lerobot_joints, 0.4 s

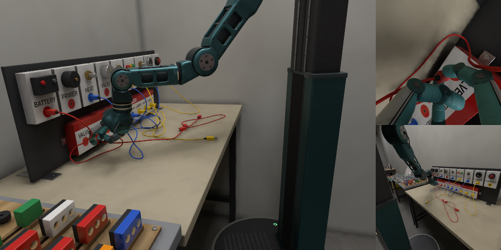R joints -20 33 58 -3 -86 36, 638 127 62, 68 -20 -70, 67 -20 71, 23, tips 0 27 114, 14 8 151, -14 8 151. Torso joints 742. Base. Camera 312 963 372, 3 -95 -30, -100 -1 -5
{"j1.pos": -19.5, "j2.pos": 32.6, "j3.pos": 57.9, "j4.pos": -3.1, "j5.pos": -86.1, "j6.pos": 35.9, "grip.pos": 15, "thumb_x.pos": 0.0, "thumb_y.pos": 27.3, "thumb_z.pos": 113.9, "index_x.pos": 13.6, "index_y.pos": 7.8, "index_z.pos": 150.8, "middle_x.pos": -13.8, "middle_y.pos": 8.0, "middle_z.pos": 151.1, "t1.pos": 742.0, "forward.pos": 0.0, "left.pos": 0.0, "turn_left.pos": 0.0}

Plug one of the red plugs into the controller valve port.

{"j1.pos": -19.6, "j2.pos": 32.9, "j3.pos": 56.8, "j4.pos": -3.6, "j5.pos": -85.2, "j6.pos": 36.0, "grip.pos": 5, "thumb_x.pos": 0.0, "thumb_y.pos": 27.2, "thumb_z.pos": 113.1, "index_x.pos": -4.9, "index_y.pos": -2.9, "index_z.pos": 138.5, "middle_x.pos": 4.8, "middle_y.pos": -2.8, "middle_z.pos": 138.6, "t1.pos": 742.0, "forward.pos": 0.1, "left.pos": 0.0, "turn_left.pos": 0.0}
